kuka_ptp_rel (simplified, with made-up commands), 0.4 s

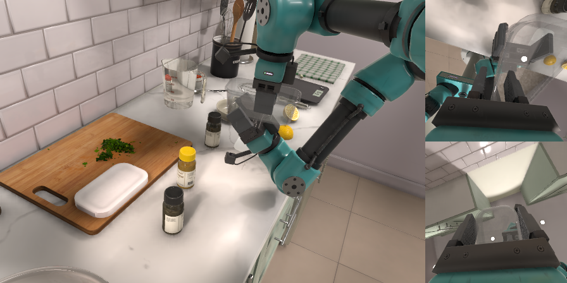R joints -16 46 114 -12 -107 -19, 693 -88 212, 69 18 70, -26 97 1, 77. L joints -37 41 69 -14 80 55, 626 -61 258, 0 -6 -100, 24 -97 6, 36. Camera 415 563 566, 39 -74 -54, -85 -51 10

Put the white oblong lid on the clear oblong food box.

R: GRIP(68.6)
L: PTP_REL {A1 -0.36, A2 -0.04, A3 -2.78, A4 0.17, A5 2.81, A6 -0.34}
